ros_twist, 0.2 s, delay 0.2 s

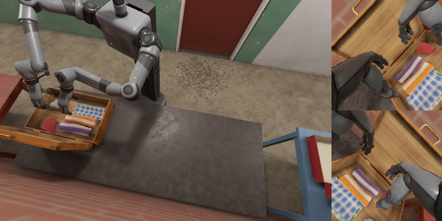R 629 -222 1099, -5 -1 -100, 85 53 -5, 78, tips 16 -1 124, 28 94 124, 6 94 125, -17 94 121. L 578 -79 1100, -5 -1 -100, -99 -9 5, 78, tips 17 0 124, 28 -94 125, 6 -94 125, -17 -94 121. Base. Camera 635 623 1999, -35 -18 -92, -52 85 3

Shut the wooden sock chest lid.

right_twist: {linear: {x: 0.029, y: 0.016, z: 0.074}, angular: {x: -0.03, y: -0.21, z: -0.09}}
right_gripper: {position: 0.076}
right_thumb: {thumb_x: 0.004, thumb_y: 0.005, thumb_z: 0.002}
right_index: {index_x: -0.002, index_y: -0.021, index_z: 0.000}
right_middle: {middle_x: 0.000, middle_y: -0.011, middle_z: 0.000}
right_ring: {ring_x: 0.000, ring_y: -0.015, ring_z: 0.000}
left_twist: {linear: {x: -0.019, y: 0.055, z: -0.005}, angular: {x: 0.01, y: 0.00, z: -0.04}}
left_gripper: {position: 0.078}
left_thumb: {thumb_x: 0.000, thumb_y: 0.000, thumb_z: 0.000}
left_index: {index_x: 0.000, index_y: 0.000, index_z: 0.000}
left_middle: {middle_x: 0.000, middle_y: 0.000, middle_z: 0.000}
left_ring: {ring_x: 0.000, ring_y: 0.000, ring_z: 0.000}
cmd_vel: {linear: {x: 0.000, y: 0.000}, angular: {z: 0.00}}
